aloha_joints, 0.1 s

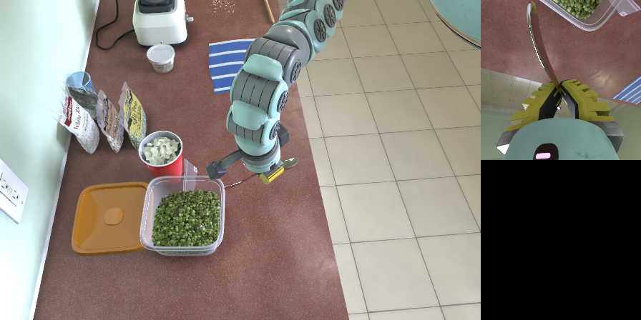R joints -42 18 -35 7 -32 -38 24, 213 383 168, 1 -21 -98, 98 -20 6, 0. Torso joints 824. Camera -25 715 802, 37 -42 -83, -76 -65 -2
[-0.741, 0.318, -0.615, 0.117, -0.560, -0.659, 0.420, 0.00, 0.824]

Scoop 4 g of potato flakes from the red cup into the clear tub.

[-0.811, 0.250, -0.635, 0.188, -0.888, -0.677, 0.198, 0.00, 0.824]
